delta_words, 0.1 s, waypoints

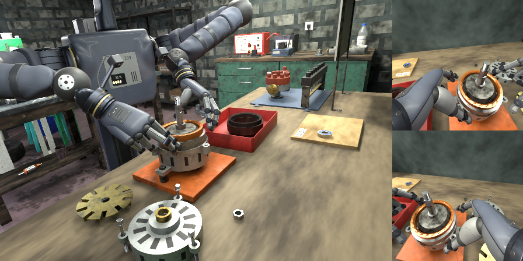R -106 231 525, 39 83 41, 72 0 -69, 93, tips 15 -8 124, 23 98 127, 6 101 125, -10 40 65, -21 39 59. L -31 230 628, -26 83 -49, -88 0 47, 96, tips 15 10 124, 24 -103 125, 6 -100 125, -10 -41 63, -21 -39 58. Camera 345, -3 37 93, 100 9 0

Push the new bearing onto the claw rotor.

R right 1 up 1 tipaway 0 open 1t500500500i500505499m500500500r500500501l500500500 L away 1 tipaway 0 close 1t500498501i500501500m500500500r500500502l500500502
